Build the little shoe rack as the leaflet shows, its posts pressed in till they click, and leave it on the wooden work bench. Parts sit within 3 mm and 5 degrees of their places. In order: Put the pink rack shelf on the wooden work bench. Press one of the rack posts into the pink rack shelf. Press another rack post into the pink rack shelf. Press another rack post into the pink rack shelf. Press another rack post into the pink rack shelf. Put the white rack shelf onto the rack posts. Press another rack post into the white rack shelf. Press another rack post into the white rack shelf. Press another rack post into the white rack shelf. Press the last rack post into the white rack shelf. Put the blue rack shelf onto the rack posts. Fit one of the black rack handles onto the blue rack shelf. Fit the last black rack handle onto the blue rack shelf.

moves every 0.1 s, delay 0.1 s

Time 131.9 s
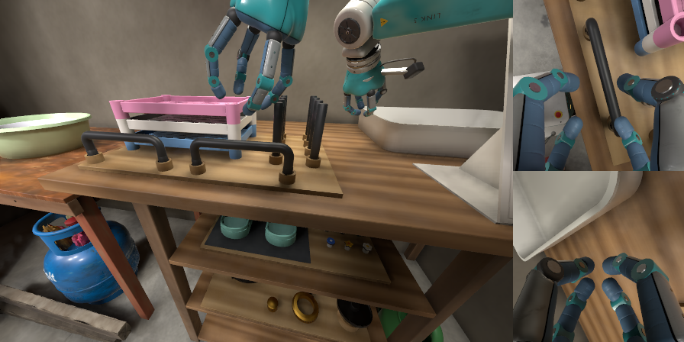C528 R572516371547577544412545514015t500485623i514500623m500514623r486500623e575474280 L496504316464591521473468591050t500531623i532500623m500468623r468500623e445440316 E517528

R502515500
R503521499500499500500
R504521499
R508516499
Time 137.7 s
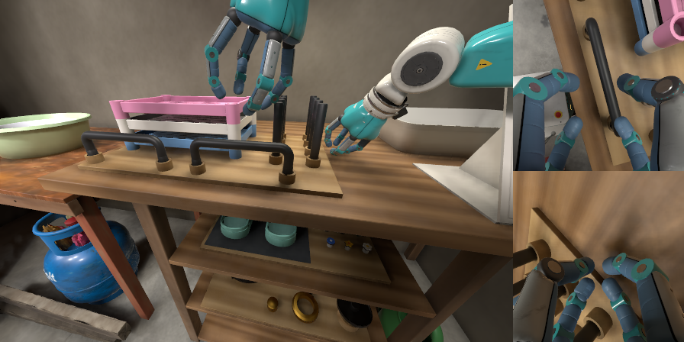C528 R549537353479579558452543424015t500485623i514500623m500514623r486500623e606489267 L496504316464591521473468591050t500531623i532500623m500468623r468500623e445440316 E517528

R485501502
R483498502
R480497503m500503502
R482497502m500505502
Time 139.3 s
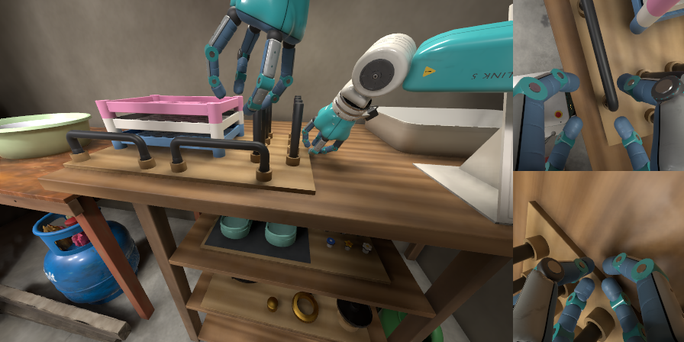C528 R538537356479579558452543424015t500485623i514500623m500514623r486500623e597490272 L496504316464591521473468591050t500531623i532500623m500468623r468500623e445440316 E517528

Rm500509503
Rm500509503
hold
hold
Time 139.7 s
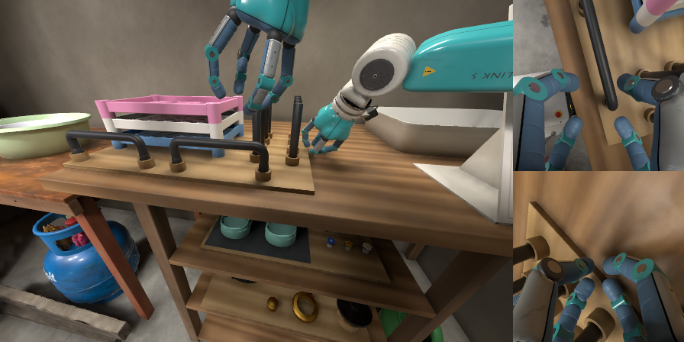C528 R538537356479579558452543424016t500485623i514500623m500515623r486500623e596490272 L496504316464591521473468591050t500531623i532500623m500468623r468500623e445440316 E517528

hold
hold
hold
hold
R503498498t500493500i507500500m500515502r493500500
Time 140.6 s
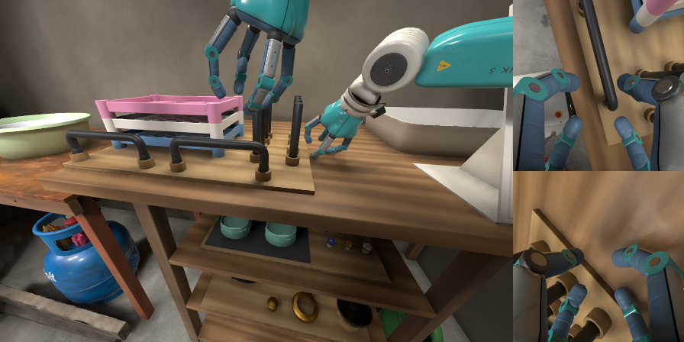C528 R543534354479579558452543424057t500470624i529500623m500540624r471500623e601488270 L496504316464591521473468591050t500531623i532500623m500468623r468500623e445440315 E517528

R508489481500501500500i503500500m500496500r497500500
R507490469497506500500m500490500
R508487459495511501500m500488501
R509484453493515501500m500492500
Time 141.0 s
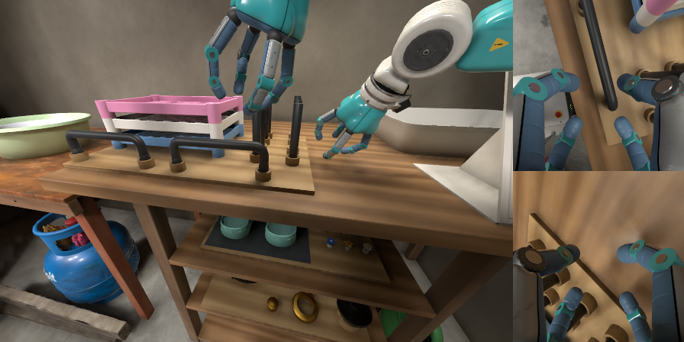C528 R546530342483581556446540426054t500468624i532500623m500536623r468500623e610485266 L496504316464591521473468591050t500531623i532500623m500468623r468500623e445440315 E517528

R509483451492518501500
R509484451491519501500
R509484450491519502500
R510483450491519502500e511489493
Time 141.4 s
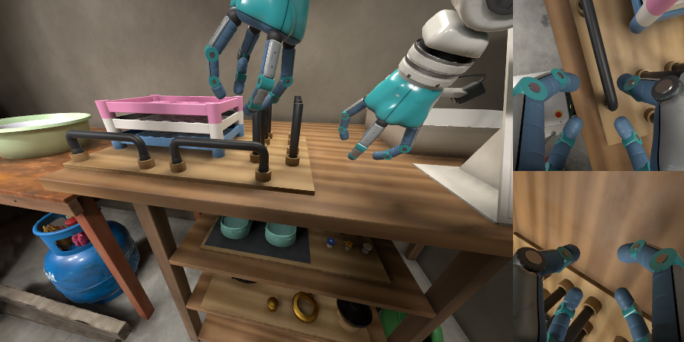C528 R551524320495587549427530439050t500468624i532500623m500532623r468500623e616483261 L496504316464591521473468591050t500531623i532500623m500468623r468500623e445440315 E517528

R510483449491520501500e510489494
R509484450491519501500e507490495
R509484451491519501500e505491496
R508485457492517501500e507487496
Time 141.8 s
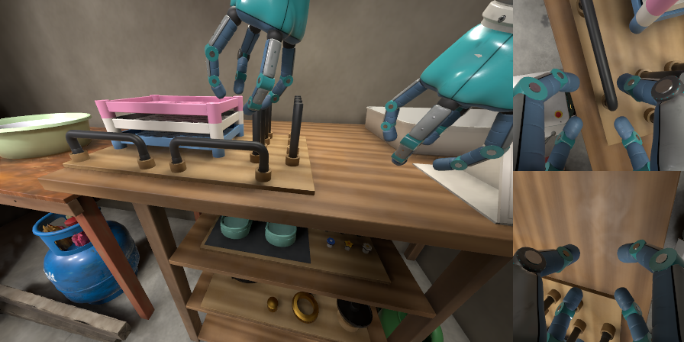C528 R555518299506593537412522459050t500468624i532500623m500532623r468500623e620478259 L496504316464591521473468591050t500531623i532500623m500468623r468500623e445440316 E517528

R507487463493514501500e506480496
R505491473496508501500e505482495
R503493480
R501496490499500500500
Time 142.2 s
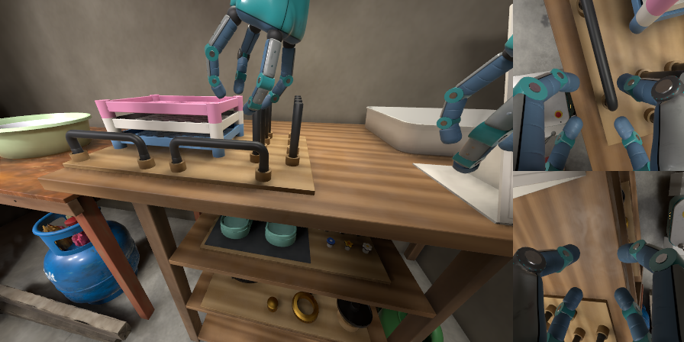C528 R558514286509595530407519470050t500468624i532500623m500532623r468500623e622472257 L496504316464591521473468591050t500531623i532500623m500468623r468500623e445440316 E517528

R500498497
hold
hold
R500498499
R500494499e499501500 L500494499e500497500
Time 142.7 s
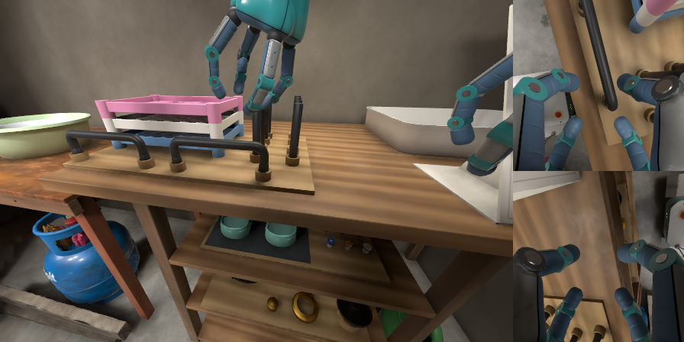C528 R558514286509595529407519469050t500468624i532500623m500532623r468500623e622471257 L496504316464591521473468591050t500531623i532500623m500468623r468500623e445440316 E517528

R500486499e498499499 L500486499e499491499
R499478499e497494499 L500477499e499486499
R499473499e497489499 L499472499e498482499
R499473499e497486498 L499473499e498481498
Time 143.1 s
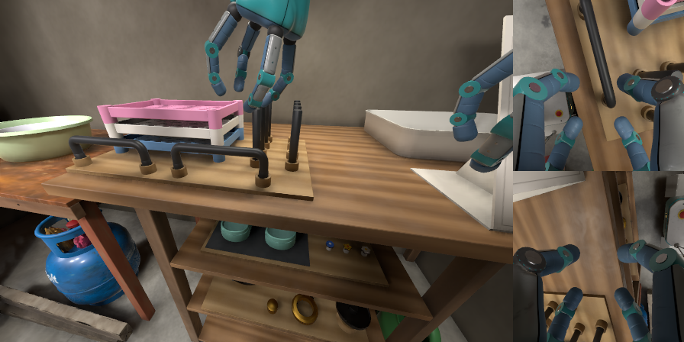C528 R558512286509595530407519469050t500468624i532500623m500532623r468500623e621474256 L496502316464591521473468591050t500531623i532500623m500468623r468500623e444440315 E517528

R500476499e498485498 L500476499e499481498
R500480499e498487498 L500480499e500484499
R500480499e498487498 L499480499e500484499
R499479499e498487498 L499480500e499484499
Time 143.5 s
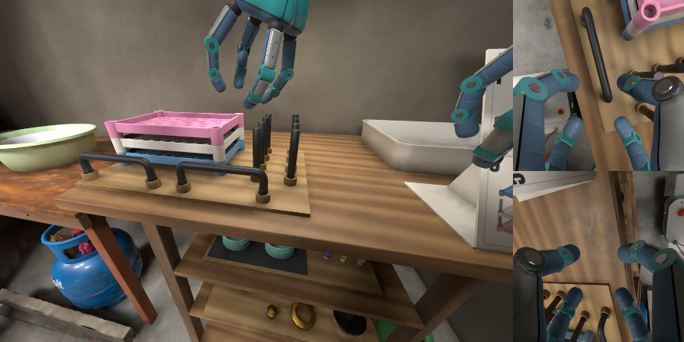C528 R558512286509595530407519469050t500468624i532500623m500532623r468500623e620477256 L496502316464591521473468591050t500531623i532500623m500468623r468500623e444442315 E517528

R500482499e498489498 L500483500e500486500
R500489499e499494497 L500489499e501490501
Re499500498 Le501497501
L500499499
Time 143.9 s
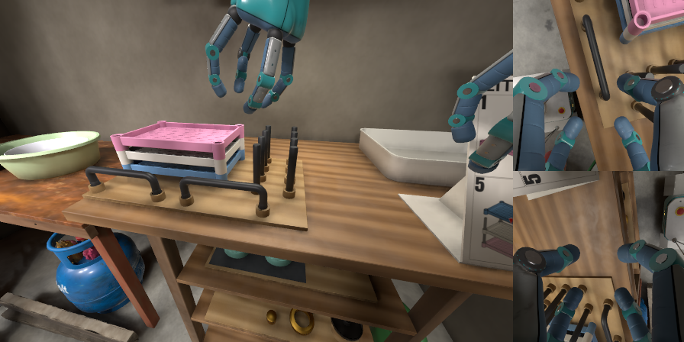C528 R558514286509595530407519469050t500468624i532500623m500532623r468500623e620483255 L496505316464591521473468591050t500531623i532500623m500468623r468500623e444446315 E517528

hold
L500497499500500500500
hold
B500500498
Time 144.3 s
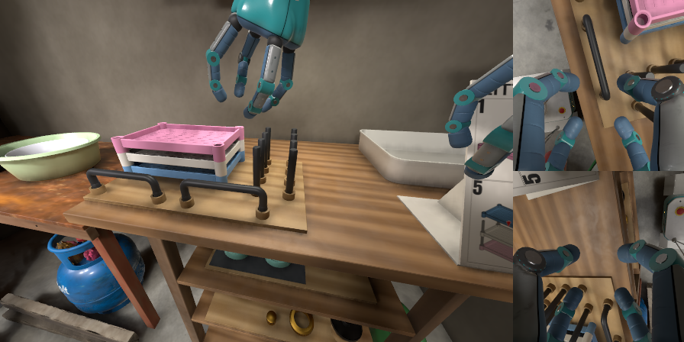C528 R558514286509595530407519469050t500468624i532500623m500532623r468500623e620483255 L496505316464591521473468591050t500531623i532500623m500468623r468500623e444446315 E517528

B500500491
B500500479
B501500466
L501498499 B501498456
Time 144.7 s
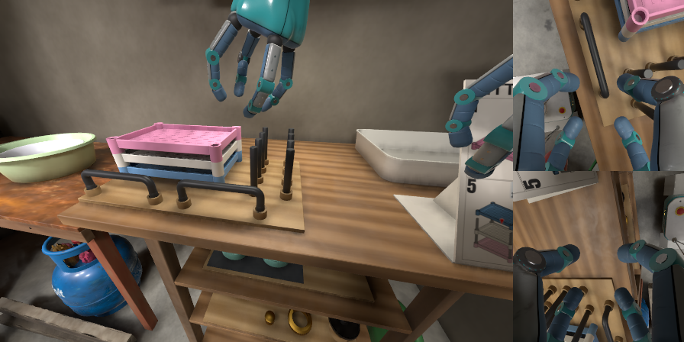C528 R558514286509595530407519469050t500468624i532500623m500532623r468500623e620483253 L496505316464591521473468591050t500531623i532500623m500468623r468500623e445446316 E517528

R501499500 L501499500 B501497447
R501500500 B501496439
B501494433
L501499500 B502491430
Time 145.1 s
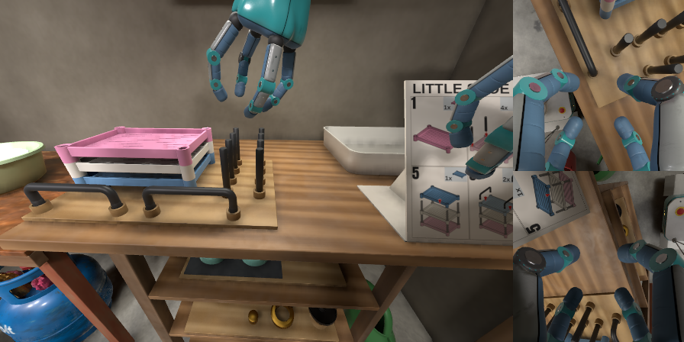C528 R558515286509595530407519469050t500468624i532500623m500532623r468500623e621483252 L496505316464591521473468591050t500531623i532500623m500468623r468500623e447446317 E517528

B502489427
R501499500 B502486427
B502484425
B504481426
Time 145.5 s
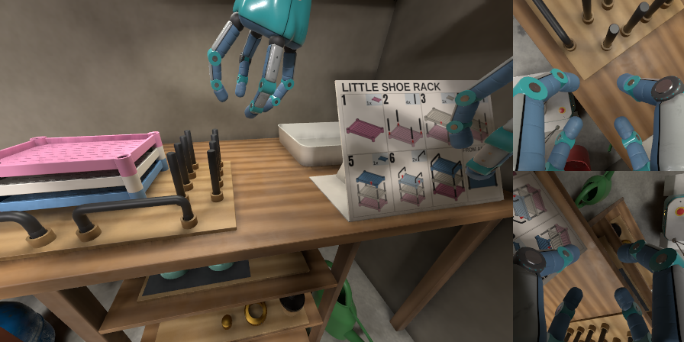C528 R558515286509595530407519469050t500468624i532500623m500532623r468500623e621483251 L496505316464591521473468591050t500531623i532500623m500468623r468500623e447446317 E517528

L501499500 B505478431
B505476442
B504474454
B503472460
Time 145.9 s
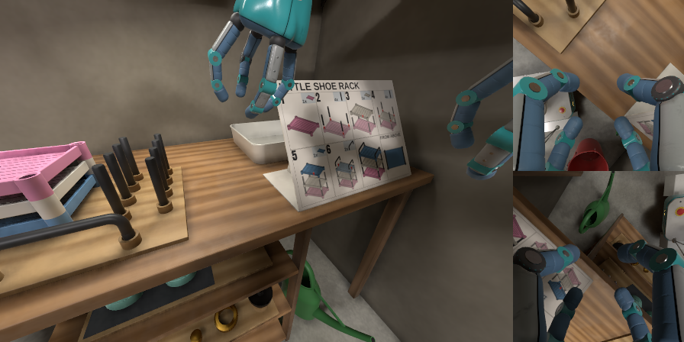C528 R558515286509595530407519469050t500468624i532500623m500532623r468500623e621483253 L496505316464591521473468591050t500531623i532500623m500468623r468500623e446446316 E517528

B503470467
B502469474
B502467488
R498498500 L498498499 B500466494
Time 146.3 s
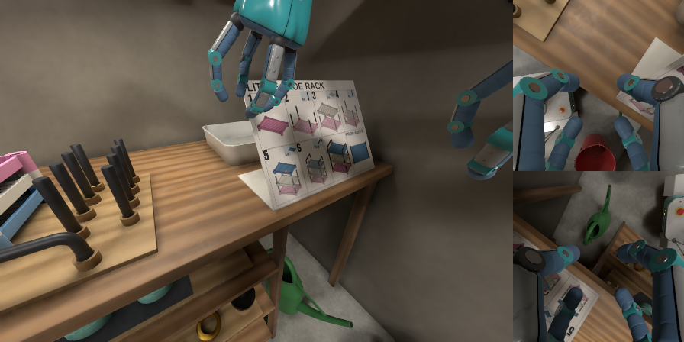C528 R558515286509595530407519469050t500468624i532500623m500532623r468500623e620483254 L496505316464591521473468591050t500531623i532500623m500468623r468500623e445446315 E517528

B494466491
B483466473
B472469438
R502498495 B465470420
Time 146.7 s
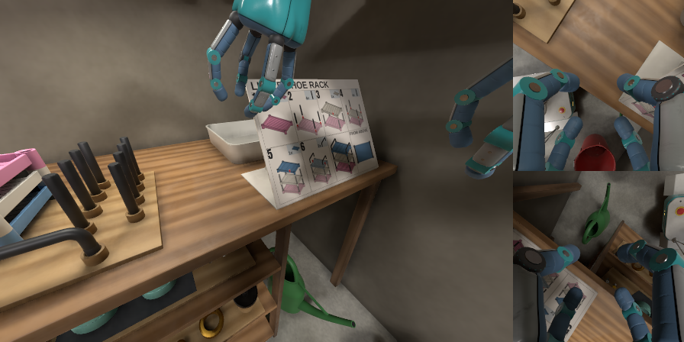C528 R558514286509595529407519469050t500468624i532500623m500532623r468500623e620483250 L496505316464591521473469591050t500531623i532500623m500468623r468500623e446445314 E517528

L501498498 B460470411
L500500501 B457469405
B456468404
L501499500 B459466410
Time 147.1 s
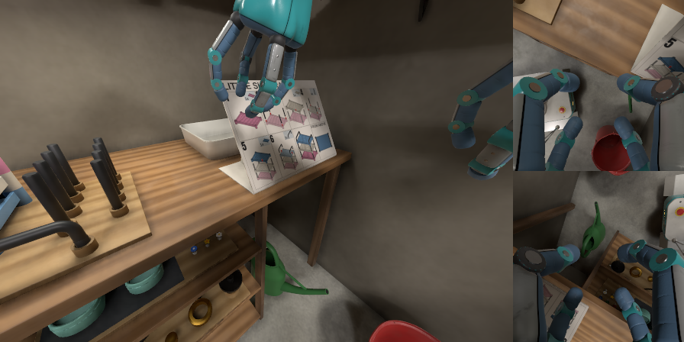C528 R559515286509595530407519469050t500468624i532500623m500532623r468500623e621483249 L496505316464591521473468591050t500531623i532500623m500468623r468500623e446446314 E517528

B466464419
B473462429
L500499501 B482461443
B490460461
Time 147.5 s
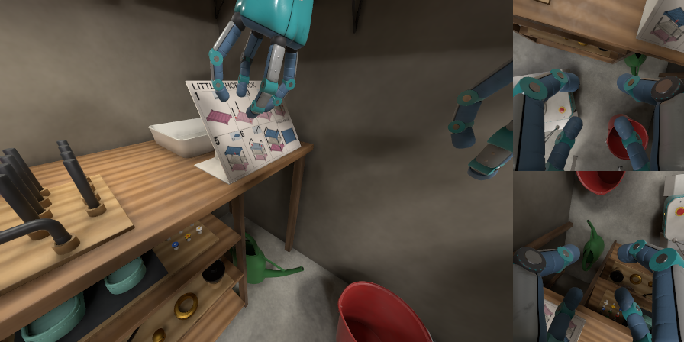C528 R559515286509595530407519469050t500468624i532500623m500532623r468500623e621483253 L497505316464591521473468591050t500531623i532500623m500468623r468500623e446446315 E517528

L499499501 B489459479
R501500501 L500500501 B480458508
R495497499500500500500 L495498498 B467459513
B457462514
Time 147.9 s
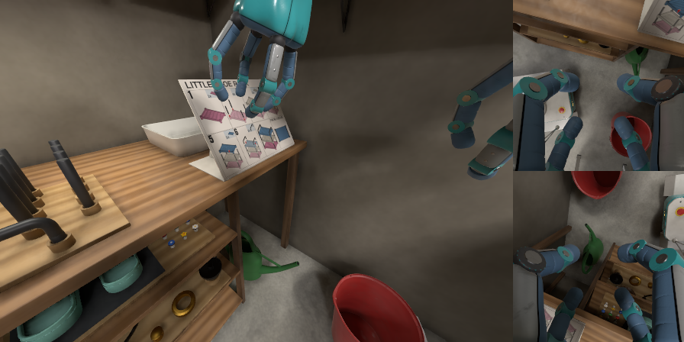C528 R558515286509595529407518469050t500468624i532500623m500532623r468500623e619483253 L496505316464591520473469591050t500531623i532500623m500468623r468500623e442445311 E517528

L501497496 B448464522
B440466530
L498499500 B435469536
L499498498 B430472540
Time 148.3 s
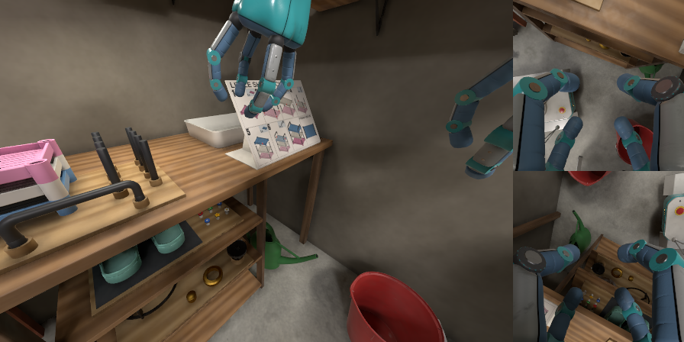C528 R558514286509595529407518469050t500468624i532500623m500532623r468500623e618483254 L496505316464591521473469591050t500531623i532500623m500468623r468500623e441446310 E517528

R500499499 B427475542
B427479543
L500499500 B430482543
R500499501 B433485542
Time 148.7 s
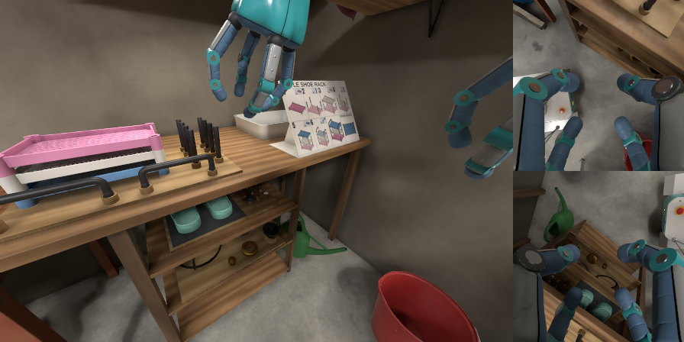C528 R558515286509595530407518470050t500468624i532500623m500532623r468500623e618483254 L496505316464591521473468591050t500531623i532500623m500468623r468500623e441446310 E517528

L500499500 B439489535
B446492529
B455494523
B465496515
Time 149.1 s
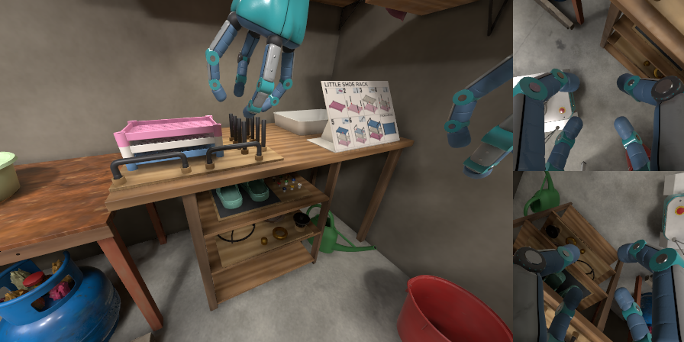C528 R558514286509595530407518470050t500468624i532500623m500532623r468500623e619483255 L496505316464591521473468591050t500531623i532500623m500468623r468500623e442446313 E517528

B476498505
B487498497
R501499500
hold
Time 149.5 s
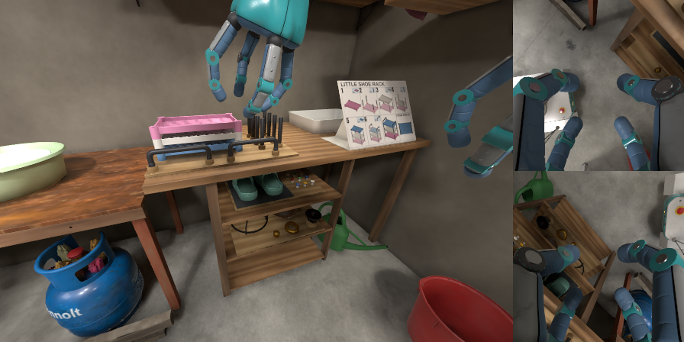C528 R558514286509595530407518470050t500468624i532500623m500532623r468500623e620483255 L496505316464591521473468591050t500531623i532500623m500468623r468500623e444446315 E517528

hold
hold
hold
hold
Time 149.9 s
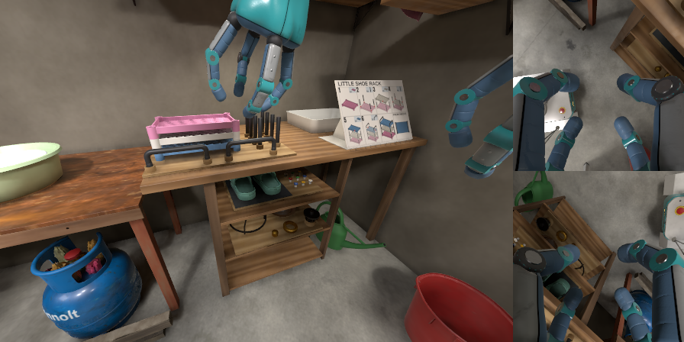C528 R558514286509595530407518469050t500468624i532500623m500532623r468500623e620483255 L496505316464591521473468591050t500531623i532500623m500468623r468500623e444446315 E517528

hold
hold
B500500500
B502500503
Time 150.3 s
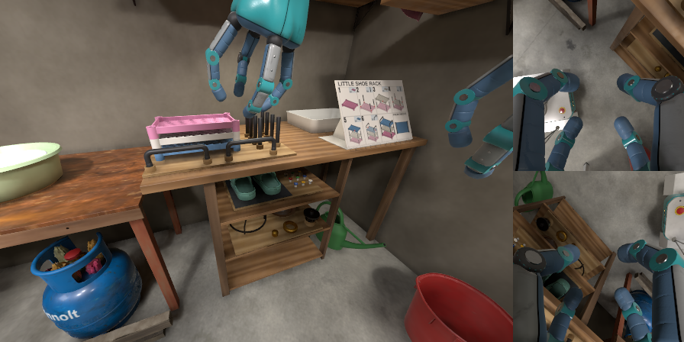C528 R558514286509595530407518470050t500468624i532500623m500532623r468500623e620483255 L496505316464591521473468591050t500531623i532500623m500468623r468500623e444446315 E517528

B507500511
B513500523
B519501540
R499499500 L498499500 B524502554
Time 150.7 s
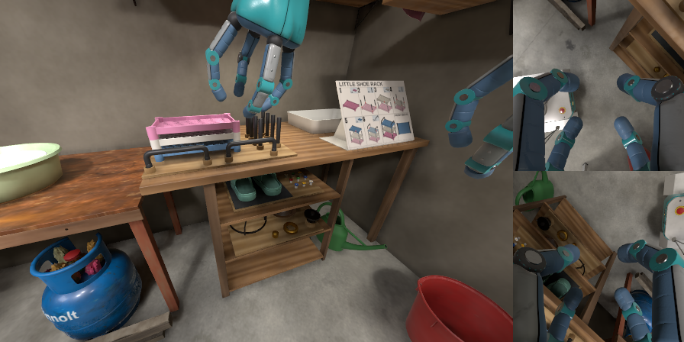C528 R558514286509595530407518470050t500468624i532500623m500532623r468500623e620483258 L496505316464591521473468591050t500531623i532500623m500468623r468500623e442446315 E517528

R498499501 B529504562
B534506569
B538508573
B541510571
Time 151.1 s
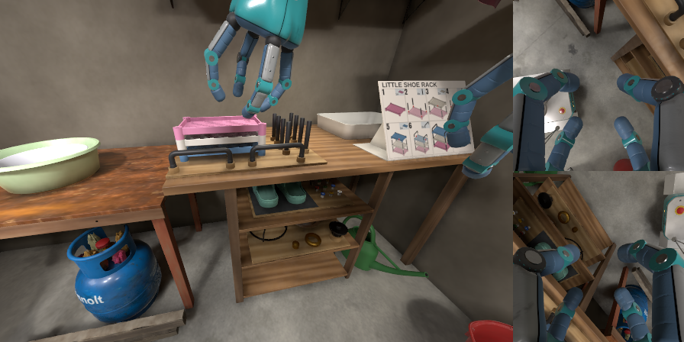C528 R558514286509595530407518470050t500468624i532500623m500532623r468500623e619483262 L495505316464591521473468591050t500531623i532500623m500468623r468500623e440446315 E517528

B544512563
L500499500 B545514556
B544516557
B544518556
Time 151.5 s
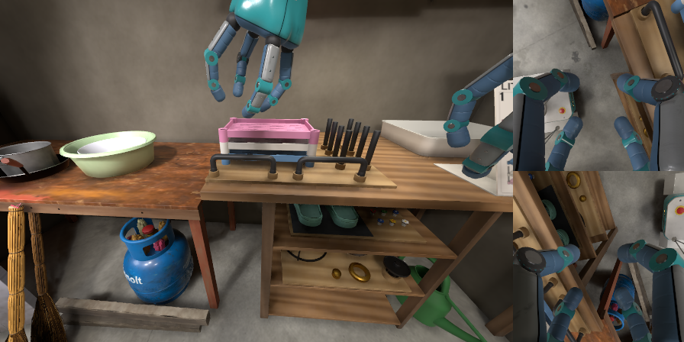C528 R558514286509595530407518470050t500468624i532500623m500532623r468500623e619483261 L495505316464591521473468591050t500531623i532500623m500468623r468500623e441446316 E517528

B541520552
B537522548
B533524541
B529527532
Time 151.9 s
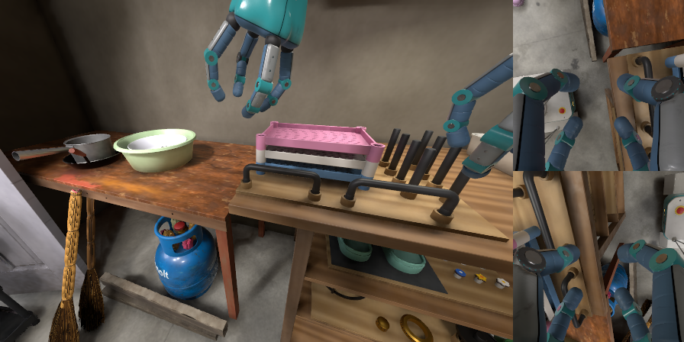C528 R558514286509595530407518469050t500468624i532500623m500532623r468500623e619483259 L495505316464591521473468591050t500531623i532500623m500468623r468500623e442446316 E517528

B525528524
B520530516
B515531506
B510533495
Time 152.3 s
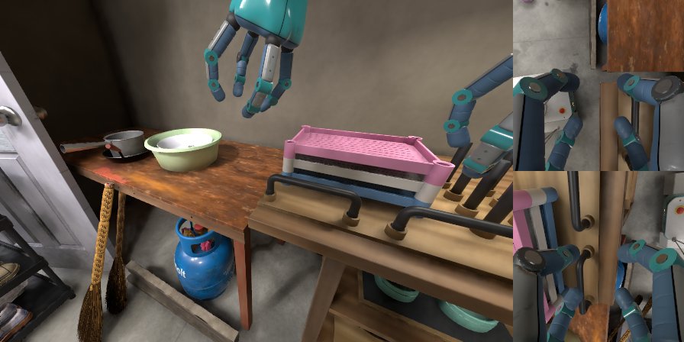C528 R558515286509595529407518469050t500468624i532500623m500532623r468500623e619483256 L495505316464591521473469591050t500531623i532500623m500468623r468500623e443446315 E517528

hold
L501498498
hold
hold
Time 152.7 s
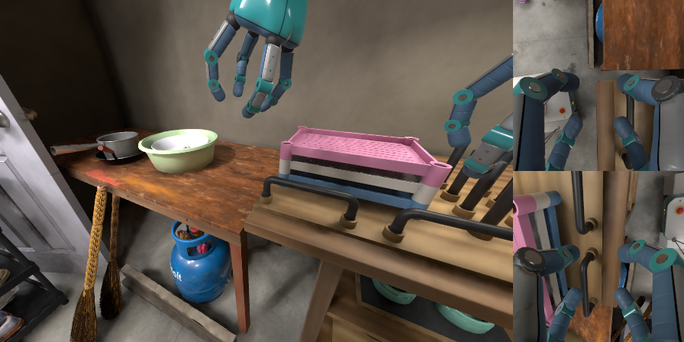C528 R558514286509595530407518470050t500468624i532500623m500532623r468500623e619483256 L496505316464591521473468591050t500531623i532500623m500468623r468500623e443446315 E517528

hold
hold
hold
hold
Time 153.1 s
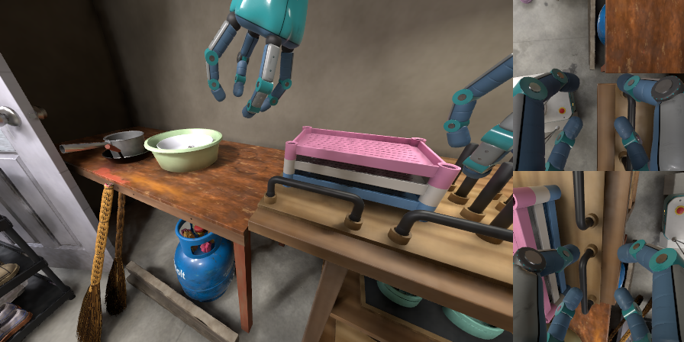C528 R558514286509595530407518470050t500468624i532500623m500532623r468500623e619483255 L495505316464591521473468591050t500531623i532500623m500468623r468500623e443446315 E517528

hold
hold
B500500500 E497499
E479495
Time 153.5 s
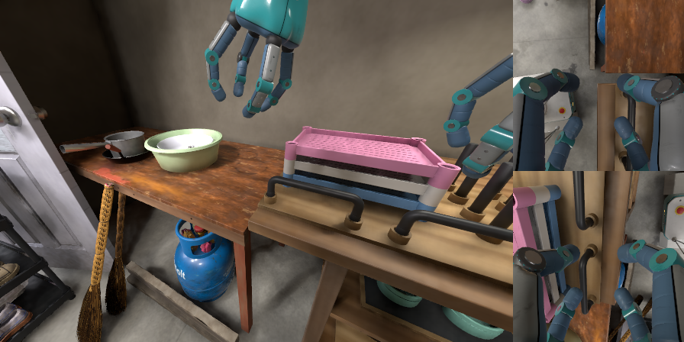C528 R558514286509595530407518470050t500468624i532500623m500532623r468500623e619483255 L495505316464591521473468591050t500531623i532500623m500468623r468500623e443446314 E517528

E448489
R502499499500501500500 L503499500500501500500 E415482
R504500499 L505499501 E391477
R501498497 L501497498 E385475
